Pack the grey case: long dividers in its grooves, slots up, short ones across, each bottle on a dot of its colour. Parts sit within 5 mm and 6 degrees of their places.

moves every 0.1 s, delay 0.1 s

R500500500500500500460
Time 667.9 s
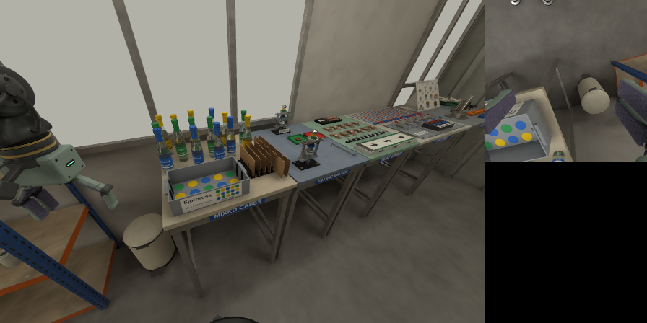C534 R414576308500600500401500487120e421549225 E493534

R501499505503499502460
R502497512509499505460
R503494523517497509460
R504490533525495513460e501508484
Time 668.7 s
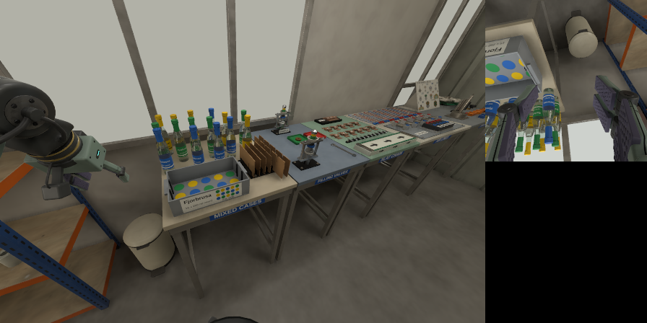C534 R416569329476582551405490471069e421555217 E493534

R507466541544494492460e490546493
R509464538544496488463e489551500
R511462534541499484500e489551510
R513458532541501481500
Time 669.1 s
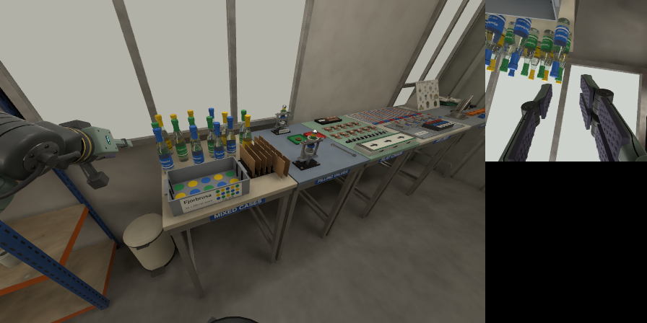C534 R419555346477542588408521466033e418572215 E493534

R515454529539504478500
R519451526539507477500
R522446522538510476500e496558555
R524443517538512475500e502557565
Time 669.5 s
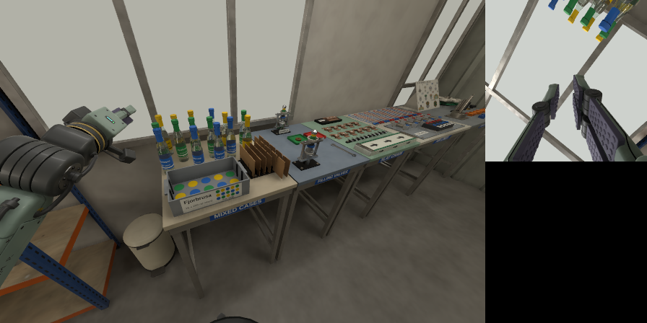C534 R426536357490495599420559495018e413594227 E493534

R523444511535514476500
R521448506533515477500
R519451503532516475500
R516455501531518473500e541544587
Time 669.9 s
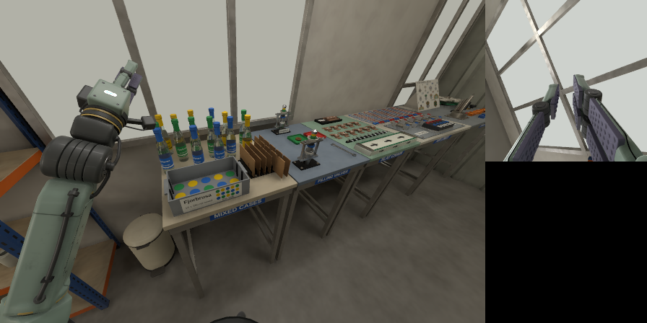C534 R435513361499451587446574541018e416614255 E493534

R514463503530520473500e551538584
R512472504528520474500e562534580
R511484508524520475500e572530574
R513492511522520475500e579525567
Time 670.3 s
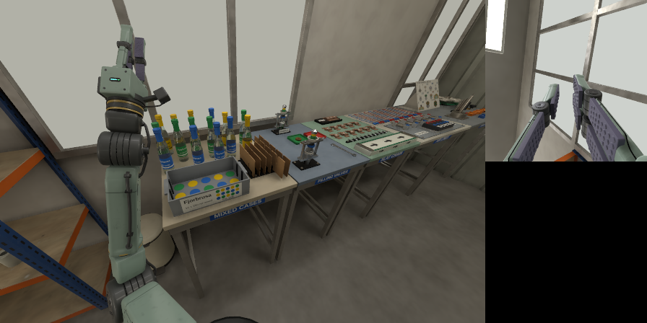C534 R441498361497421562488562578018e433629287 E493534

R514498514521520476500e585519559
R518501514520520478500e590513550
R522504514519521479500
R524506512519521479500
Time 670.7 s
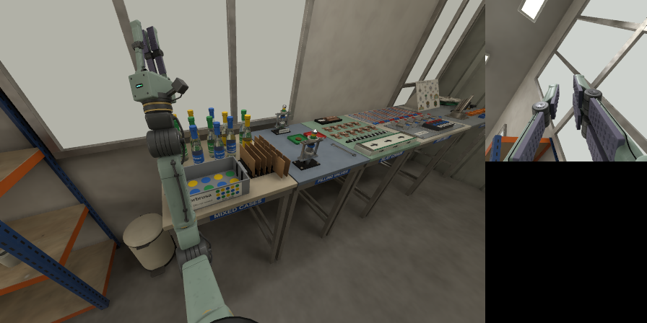C534 R447497366485410540529534589018e465637311 E493534

R524508509520520479500
R524509505521519479500
R523512501522519476500
R521516498523519472500
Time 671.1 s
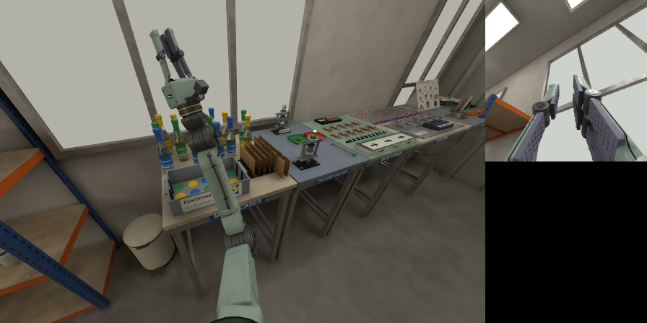C534 R456500368467408520558497582018e501636321 E493534

R520524496523518468500
R517532496523517465500
R516538497521516463500
R518544498519515460500
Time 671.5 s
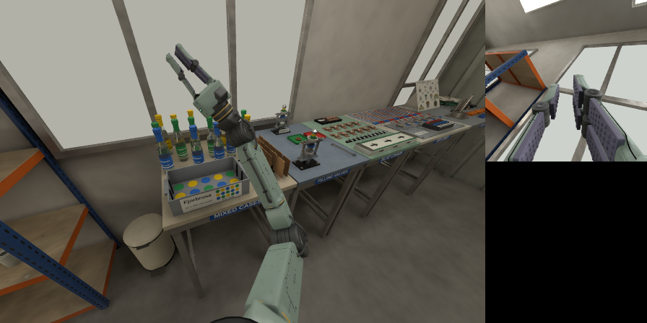C534 R463510366433426504563447557018e538625318 E493534

R523547498517514459500
R527550497516513458500
R530547495515510458500
R534545493514509458500
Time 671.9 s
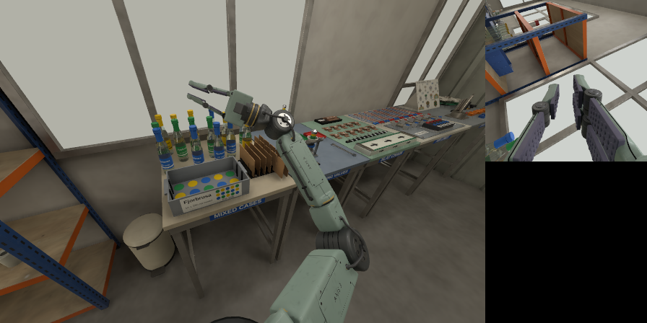C534 R473530365404472507529409529018e566608305 E493534

R538541489513507458500e532448464
R542541486513505457500
R544537483511502456500e519446466
R545535482509500456500e512446470
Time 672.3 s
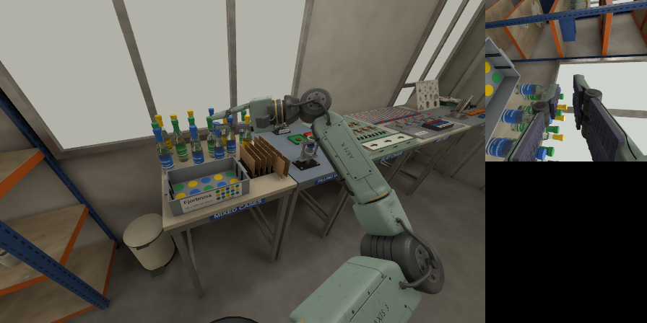C534 R489547360405528516473404509018e580589290 E493534

R544532481507498457500e506447473
R545530480504496457500e501451476
R548528479501493457500e496452481
R549525478498492458500e493457485
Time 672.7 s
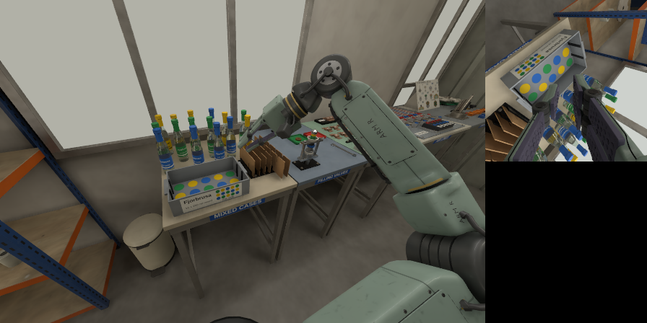C534 R508560353437576518423436500018e584568278 E493534

R547521479495491460500e490461490
R544518480492491463500e488464494
R536513484491492471500
R529510488492493478500
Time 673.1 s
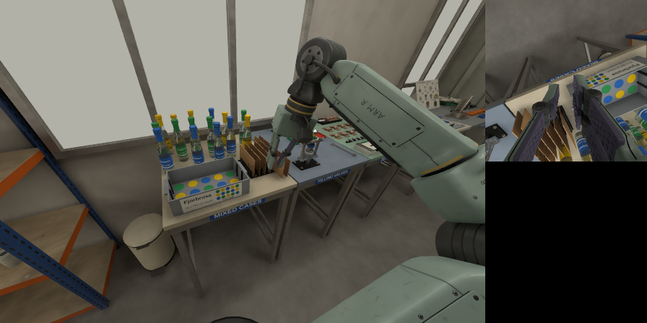C534 R528569344483598507402484492018e581553273 E493534

R518506492494495486500
R507503497497498493500
hold
hold
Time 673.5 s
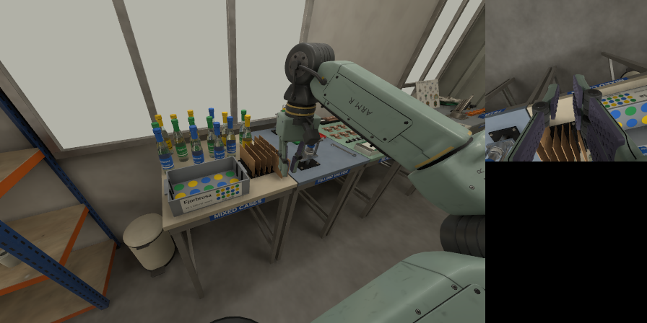C534 R534571342500600500401500487018e578548272 E493534

R499500500
hold
B501499500
B505496503
B512491507
B521484511
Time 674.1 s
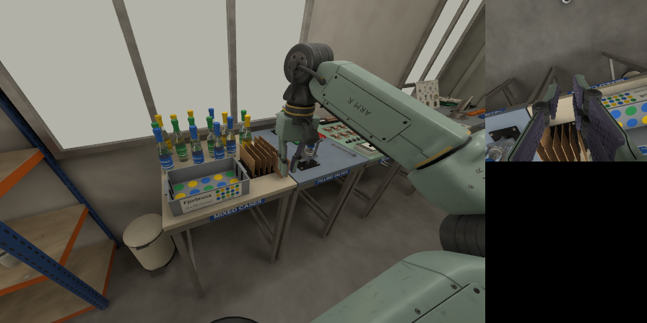C534 R534571342500600500401500487018e578548273 E493534

B528478515
B535472519
B542467523
B546464525
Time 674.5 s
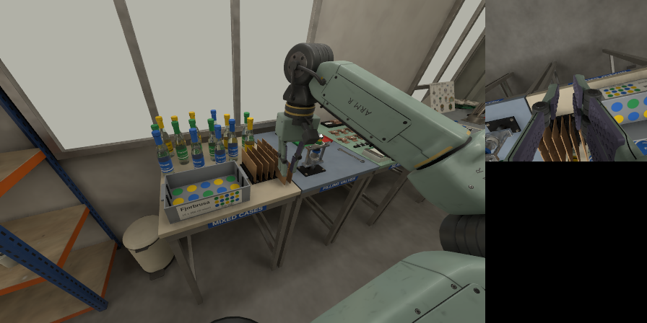C534 R534571342500600500401500487018e578548273 E493534

B551461528
B554459530
B556458530
B557457530
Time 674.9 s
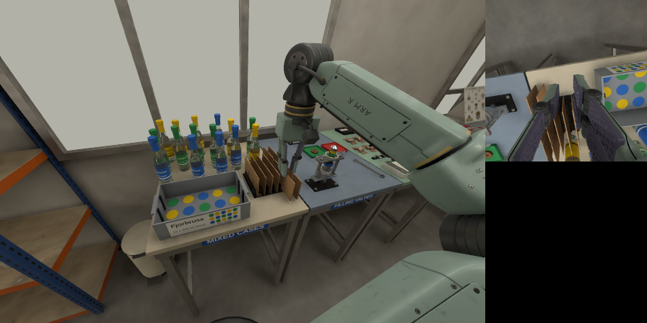C534 R534571342500600500401500487018e578548272 E493534

B555458530
B552461529
B550462528
B546465525
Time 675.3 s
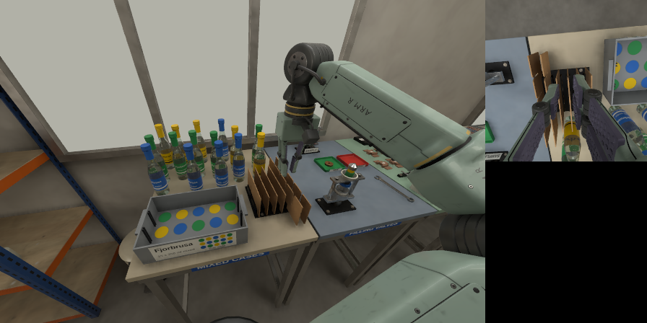C534 R534571342500600500401500487018e578548273 E493534

B539469521
B533474518
B526480514
B519486510
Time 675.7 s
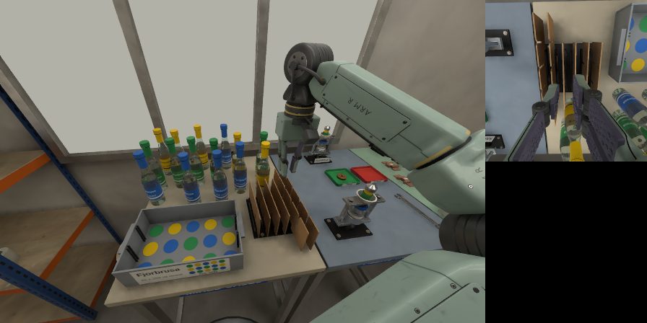C534 R534571342500600500401500487018e578547272 E493534

B510492505
hold
hold
hold
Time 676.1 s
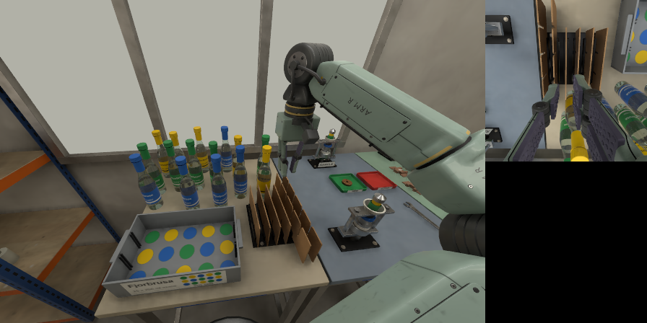C534 R534571342500600500401500487018e578547272 E493534

hold
hold
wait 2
E506504
E524515
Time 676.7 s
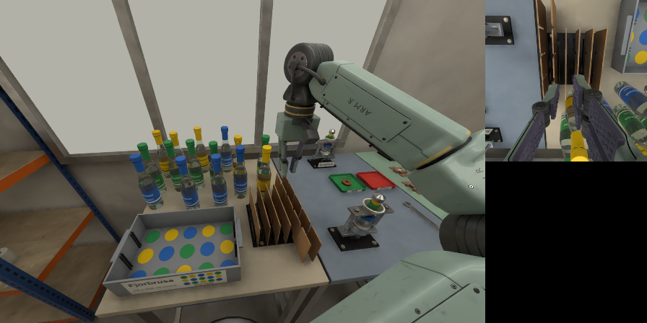C534 R534571342500600500401500487018e578548272 E493534

E545527
E555532
E544526
hold
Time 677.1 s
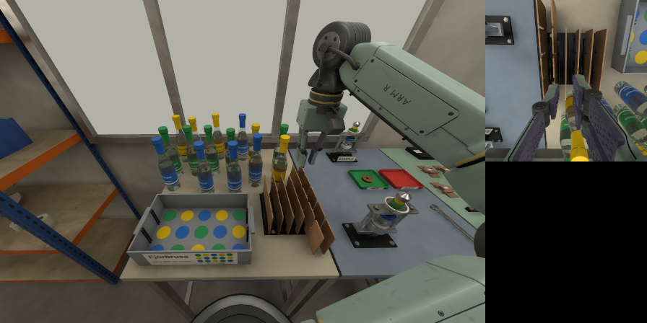C539 R549569337500600500400500501018e584546262 E501539

hold
hold
hold
hold
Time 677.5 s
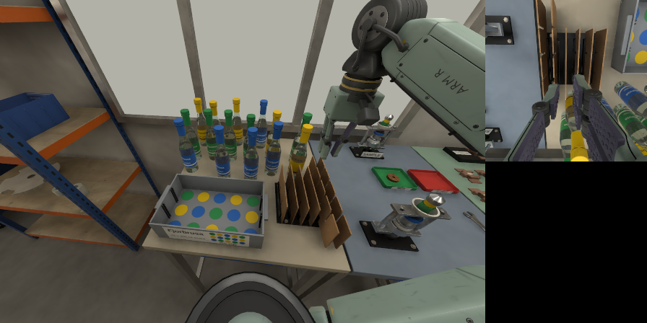C542 R559568333500600500400500510018e586545255 E506542

hold
R502504500
R506510500
R512521499
R517530499
R521538498
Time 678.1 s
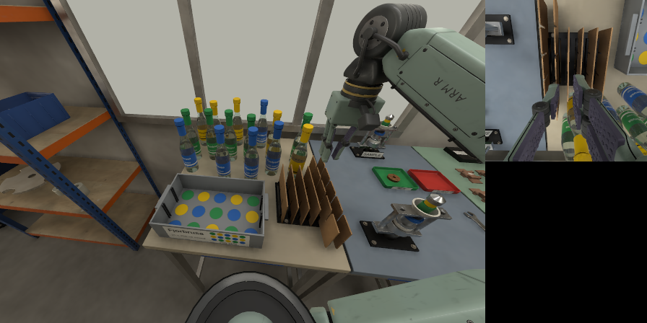C542 R561572333500600500400500510018e588547254 E506542

R522541498e509522486
R521539498e504509482
R519534499e501503484
R514524499e501504490
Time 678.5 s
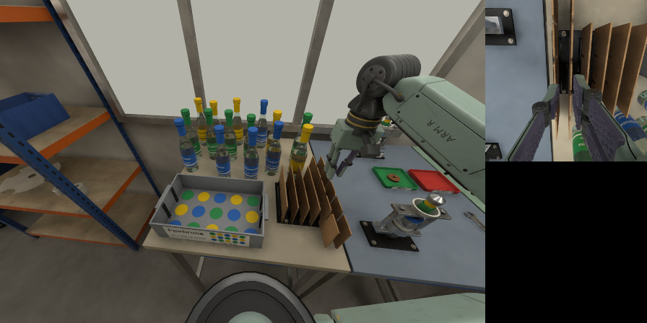C542 R570588332500600500400500510018e591555249 E506542

R509515499
R504507500
hold
hold
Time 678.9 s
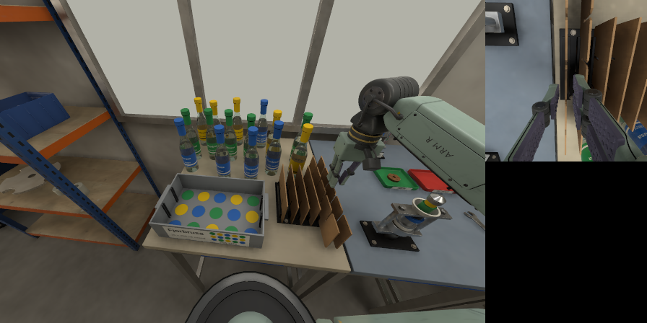C542 R574596332500600500400500510018e592557246 E506542

hold
R499505500
R499512500
R500520499
R500524499
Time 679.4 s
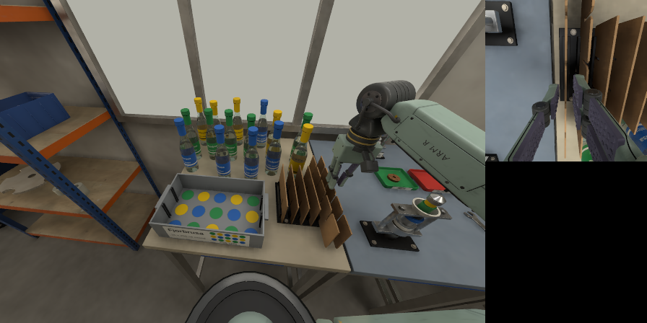C542 R574598332500600500400500510018e592558246 E506542

R500522500
R500516500
R500508500
R500503500
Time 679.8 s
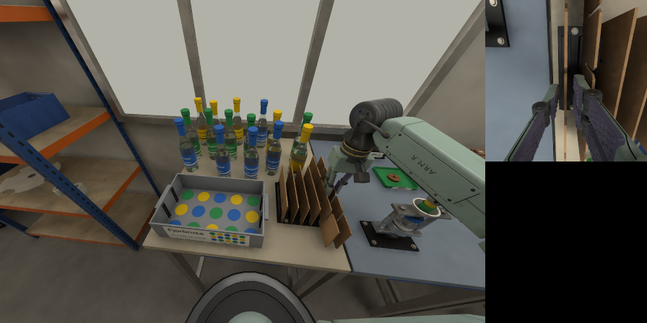C542 R574606331500600500400500510018e593562245 E506542

hold
R500500500500500500482
hold
hold
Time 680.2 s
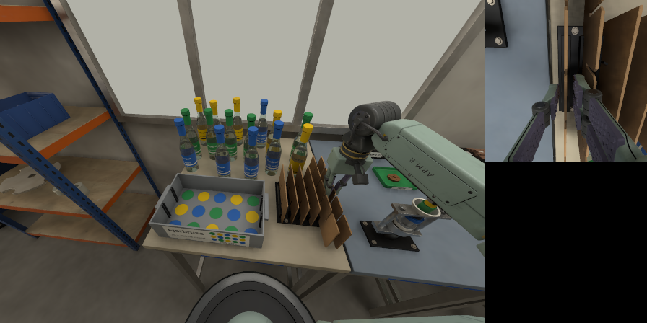C542 R574607332500600500400500510017e593563245 E506542

hold
hold
hold
hold
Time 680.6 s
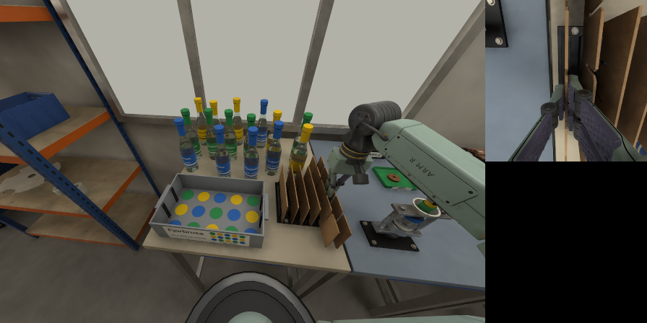C542 R574607332500600500400500510002e593563245 E506542

hold
R500497500
R500491500
R500481500
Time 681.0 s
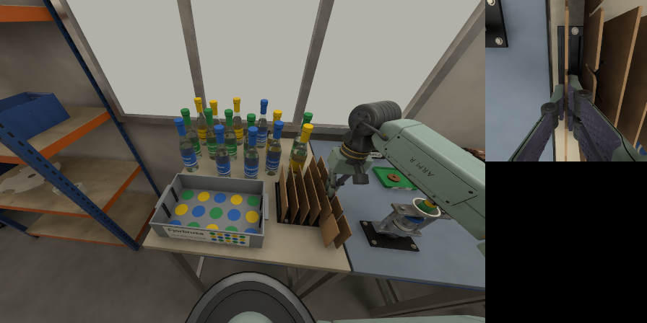C542 R574607331500600500400500510002e593563245 E506542

R500471500
R500461500
R500454500
R499454500e492475505
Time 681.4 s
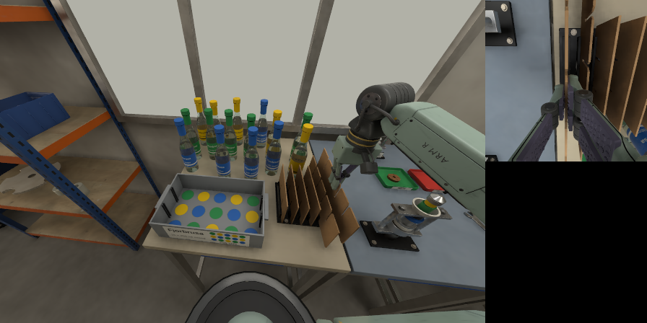C542 R574596331500600500400500510002e592557246 E506542

R497461499500501500500e492477504
R489474497500505500500
R479488494499511500500
R469497492499516500500e496492498
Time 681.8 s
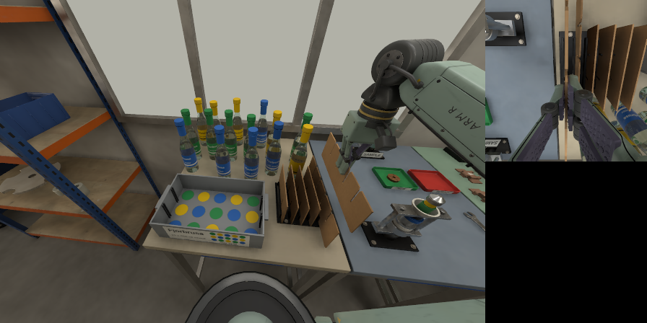C542 R572580331500600500401500513002e589549247 E506542

R463500490500518501500e498497499
R461500490500519501500e500500501
R461500491500519501500e500499505
R460500493499520501500e500499510
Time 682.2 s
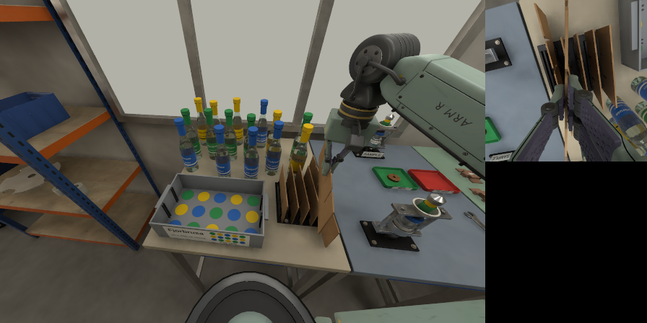C542 R558579327500600500407500536002e588546247 E506542

R460500496499519502500e500501515
R459500498500519502500e498499518
R459501500500520501500e496495519
R459500502500520501500e495495524
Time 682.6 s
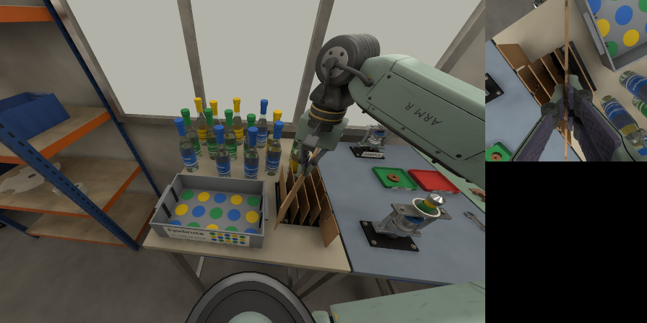C542 R541579325499600500420499560002e587546252 E506542

R460500504499519501500e494494527
R459500506499520501500e493496531
R459500506500520501500e490491527
R459500505500519501500e488489526
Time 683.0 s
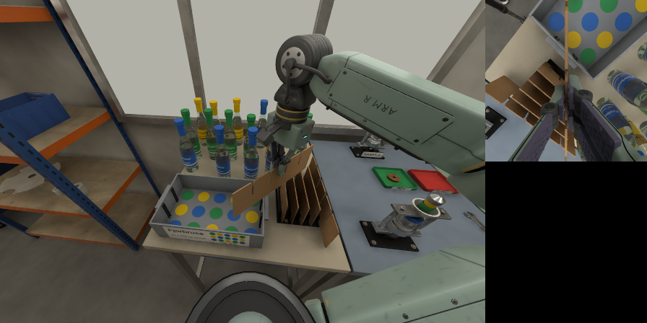C542 R524579326498600499440500580002e584543263 E506542

R460500505500519501500e488494530
R460500506500520501500e488501536
R460500506500520501500e486504539
R460501505500519501500e484505540
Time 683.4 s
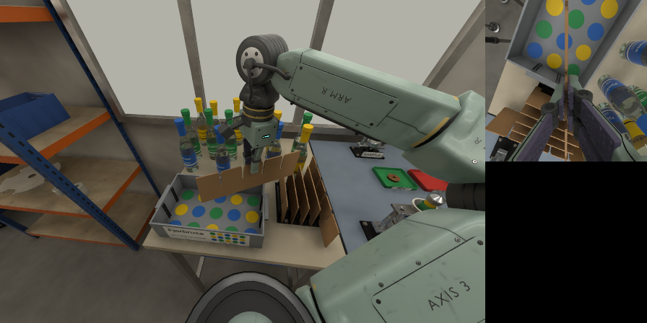C542 R508579328498600500465500594002e579540276 E506542

R459503504500520501500e482503537
R461507503500520501500e482502532
R463512501500519501500e482506532
R469513500500516501500e485510529
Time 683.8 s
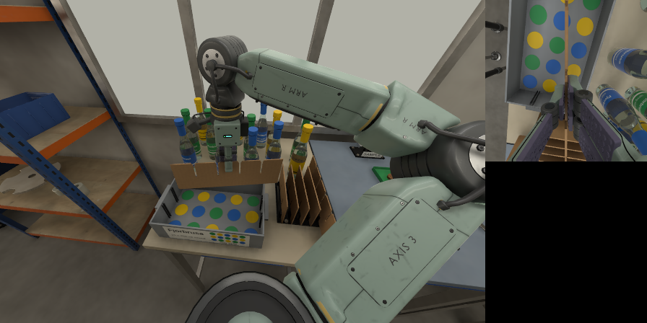C542 R491580330497600500492500600002e571541291 E506542

R478510500500512501500e489509521
R488506500500507501500e492505512
R495502500e498502504
Re499501501
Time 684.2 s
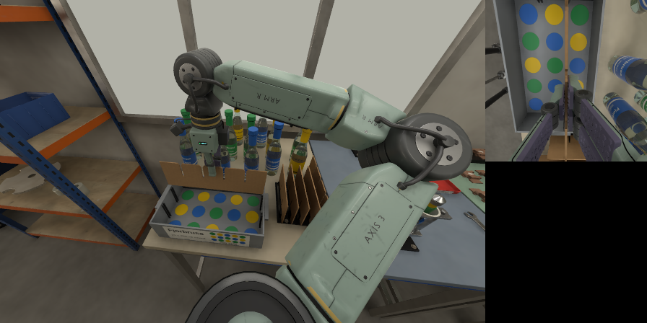C542 R481585330496600500510500600002e566544300 E506542

hold
hold
R501502500501500499500
R501505500
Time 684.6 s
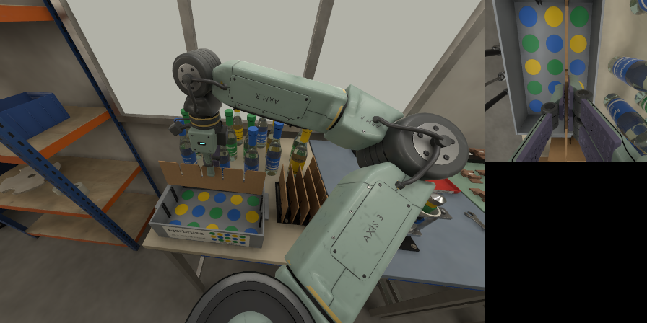C542 R481584330496600500510500600002e566544300 E506542

R501507500
R501507500500500501500
R503506500
R505504499
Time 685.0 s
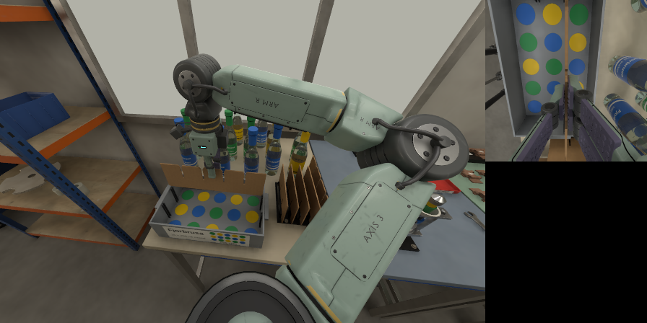C542 R481587330496600501510499599002e567545300 E506542

R503504500500500499500
R501504500500500498500
R500506500500500497500
R500507500500500497500
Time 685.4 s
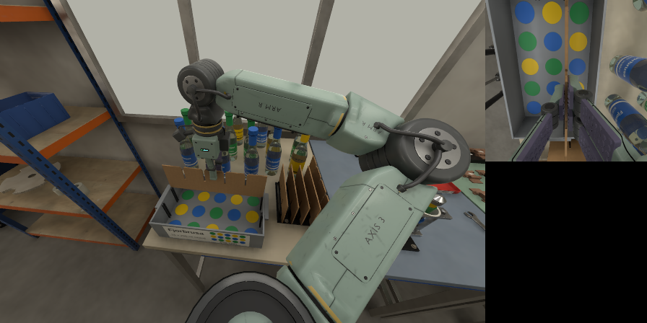C542 R482589330496600501510499599002e568546300 E506542

R499512500499500497500
R499517500
R499526500500500498500
R500531500
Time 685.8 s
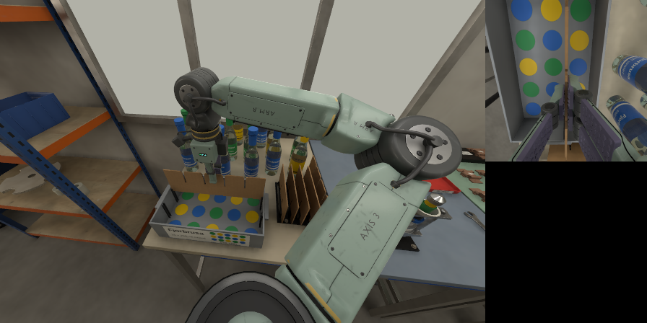C542 R481593330500600500510500600002e566546301 E506542

R500530500
R500525500
R500516500
R500510500
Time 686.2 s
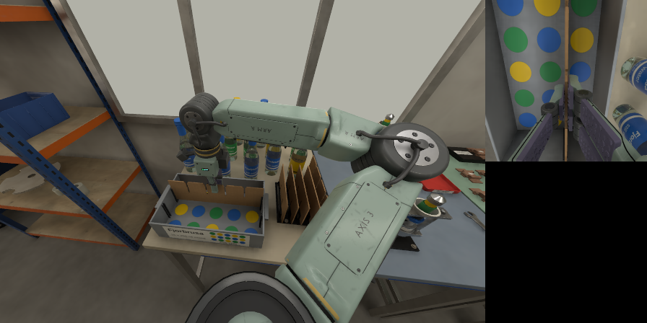C542 R481605330500600501510499599002e567550303 E506542

R500505500
hold
hold
R500501500500500500512
